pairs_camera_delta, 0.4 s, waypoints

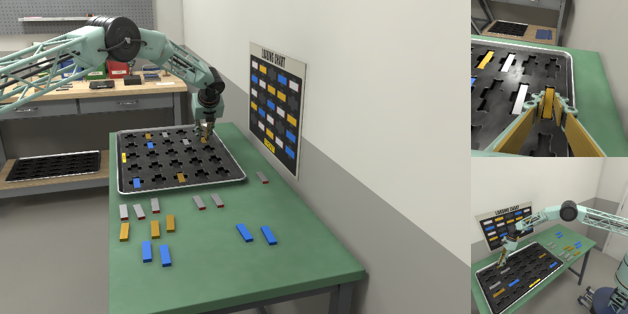R -144 -100 1792, -15 54 83, 96 -11 25, 24. Base. Camera 651, 0 -92 -39

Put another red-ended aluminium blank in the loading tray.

position x=+8 y=-15 z=-64 rotation rx=-6.8 ry=-0.1 rz=-1.8 grip=+2 | base forward=+0 left=+0 turn_left=+0.0
